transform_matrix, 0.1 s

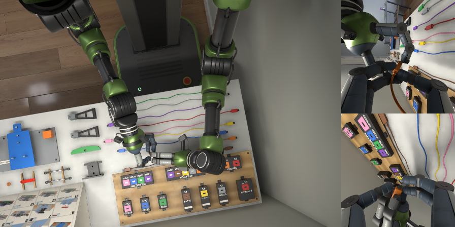R 501 -96 114, 55 36 -76, -83 34 -44, 17, tips 0 -18 130, 12 16 130, -12 17 131. L 507 -92 128, -21 -93 -29, 4 29 -96, 0, tips 0 5 126, 12 -11 132, -12 3 125. Base. Camera 461 -22 1401, -7 2 -100, 18 98 0
right matrix: -0.097 -0.833 0.545 0.501 -0.872 0.335 0.356 -0.096 -0.479 -0.441 -0.759 0.114; gripper: 0.017; thumb: 0.000 -0.018 0.130; index: 0.012 0.016 0.130; middle: -0.012 0.017 0.131
left matrix: -0.977 0.036 -0.210 0.507 0.212 0.294 -0.932 -0.092 0.028 -0.955 -0.295 0.128; gripper: 0.000; thumb: 0.000 0.005 0.126; index: 0.012 -0.011 0.132; middle: -0.012 0.003 0.125
base: 0.000 0.000 0.000

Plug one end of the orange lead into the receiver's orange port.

right matrix: -0.086 -0.836 0.542 0.501 -0.877 0.322 0.357 -0.096 -0.473 -0.445 -0.760 0.113; gripper: 0.018
left matrix: -0.977 0.036 -0.210 0.507 0.212 0.294 -0.932 -0.092 0.028 -0.955 -0.295 0.129; thumb: 0.000 -0.014 0.112; index: 0.012 0.016 0.111; middle: -0.012 0.012 0.118
